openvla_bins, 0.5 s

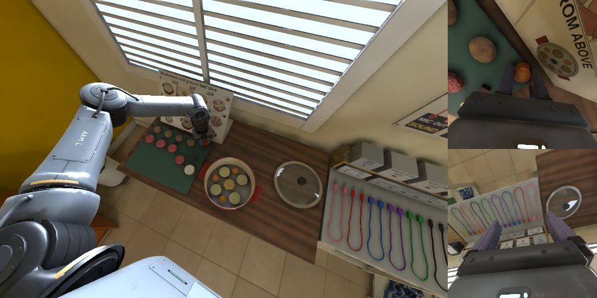R 552 226 292, 0 44 90, -88 -43 21, 94. L -108 -39 847, 0 44 90, 95 -28 14, 33. Base. Head 29 64. Camera 1557, 0 -44 -90

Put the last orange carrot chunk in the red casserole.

128 128 128 128 128 128 255 128 124 119 128 128 128 67 128 128 128 128 128
